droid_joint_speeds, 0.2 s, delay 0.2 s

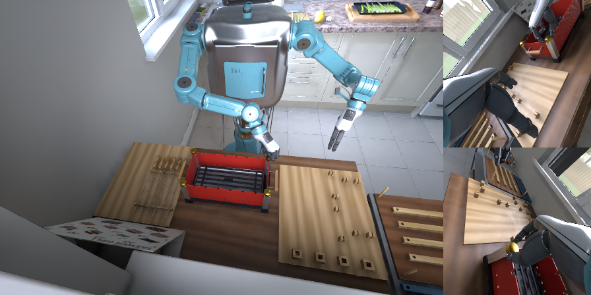R joints 80 1 -97 83 48 -53 48, 465 138 161, 0 1 -100, 69 73 1, 10, tips 14 28 124, 18 62 125, 7 45 63. L joints -8 50 27 122 67 -81 -13, 382 401 218, 0 0 -100, -91 42 0, 96, tips 15 13 123, 21 -104 125, 4 -106 125. Torso joints 349. Base. Camera 1058 88 921, -63 -16 -76, -16 98 -8

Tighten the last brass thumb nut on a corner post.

[0.02, 0.01, 0.01, 0.01, 0.06, 0.02, -0.09, 0.89, -0.041, -0.097, 0.030, -0.004, 0.083, 0.032, 0.000, 0.000, 0.000, 0.00, 0.00, 0.00, 0.00, 0.00, 0.00, 0.00, 0.00, 0.000, 0.000, 0.000, 0.000, 0.000, 0.000, 0.000, 0.000, 0.000, 0.000, 0.000, 0.000, 0.00]
